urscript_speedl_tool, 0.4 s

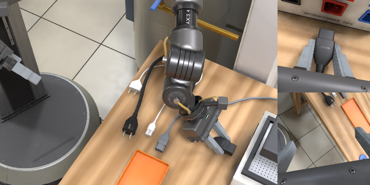R -264 830 624, 58 81 0, 55 -40 -73, 110. L 214 1075 558, 59 73 -34, -50 0 -87, 32. Camera 1900, 0 83 56, 100 0 0

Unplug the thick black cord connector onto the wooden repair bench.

speedl(in_tool([0.000, 0.000, 0.000, 0.00, 0.00, 0.00]), a=5) # right
rq_move(0) # right
speedl(in_tool([-0.012, 0.001, 0.014, 0.00, 0.00, 0.00]), a=5) # left
rq_move(254) # left
